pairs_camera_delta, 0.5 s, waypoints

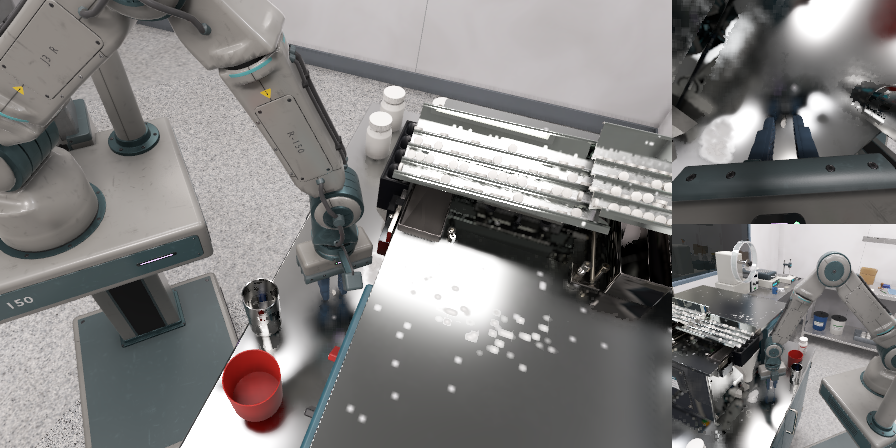R -4 111 807, -2 66 75, -93 27 -25, 22. Camera 1526, 2 -63 -77

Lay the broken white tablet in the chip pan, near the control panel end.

position x=+1 y=+3 z=+4
